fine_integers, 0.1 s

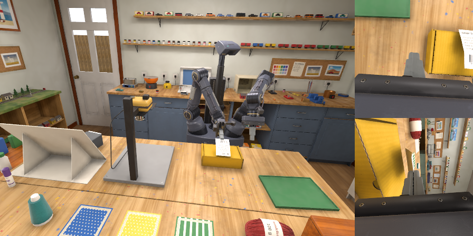R 505 -14 124, 98 1 -21, 21 0 98, 0. L 521 146 148, 44 0 -90, 1 -100 0, 0. Base. Camera 1434 -185 627, -92 -9 -39, -11 99 3
50478,-1373,12395,13574,13684,11074,0,52143,14643,14828,-30595,-123,-7097,0,0,0,0

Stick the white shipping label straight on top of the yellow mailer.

49836,-1434,11370,13564,13693,11076,0,54151,9796,13726,-30736,-28,-6254,8,11,-3,3
